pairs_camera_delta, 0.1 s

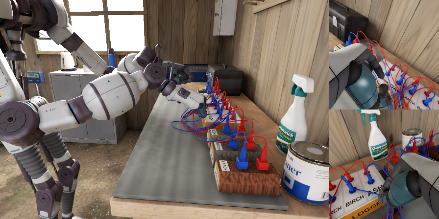R 153 20 799, 47 59 66, 67 24 -70, 0, tips 22 48 154, 25 62 154, 9 56 79. L 118 -132 999, 53 79 -31, -72 23 -66, 6, tips 25 -40 133, 27 -77 135, 8 -55 93. Base. Camera 377, 0 -94 -33

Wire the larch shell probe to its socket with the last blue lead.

R: position x=-5 y=+1 z=-4 thumb thumb_x=+4 thumb_y=+37 thumb_z=-17 index index_x=+7 index_y=-35 index_z=-19 middle middle_x=+0 middle_y=+0 middle_z=+0 | L: position x=-1 y=+0 z=-1 grip=+1 thumb thumb_x=+0 thumb_y=+0 thumb_z=+0 index index_x=+0 index_y=+0 index_z=+0 middle middle_x=+0 middle_y=+0 middle_z=+0
